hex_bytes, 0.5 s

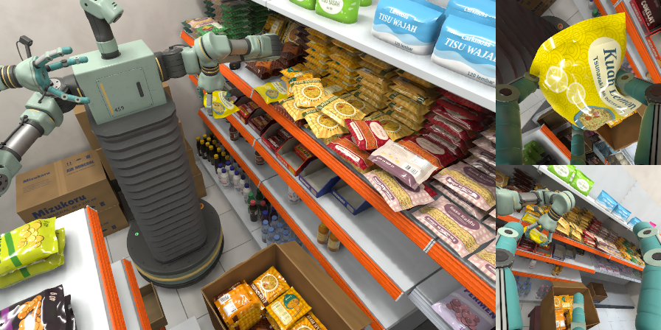R -495 376 839, 97 7 23, 24 -3 -97, 142, tips 0 -82 147, 71 41 147, -71 41 147. L -170 632 1040, -8 98 17, 92 1 38, 77, tips 0 53 147, 37 -23 146, -37 -22 146. Camera 1764, -4 67 74, 100 7 0

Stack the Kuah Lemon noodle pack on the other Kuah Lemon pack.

8057F180D8008008000008008008008008008008008008009CDD0970A81F4FA7CF7A9800800800800800800800800800
